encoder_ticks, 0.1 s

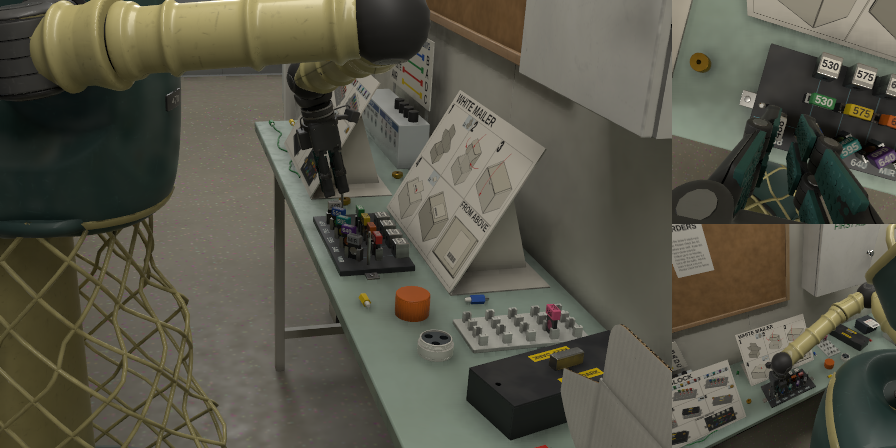R joints 98 -2 71 120 72 69 103, 432 260 951, 20 13 -97, 40 -92 -4, 18. Torso joints 740. Camera 741 -1325 1532, -17 91 -38, 98 20 2
3165,2029,2851,3417,2872,2835,3223,18,740

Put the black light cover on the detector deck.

3176,2060,2854,3425,2887,2828,3193,18,740
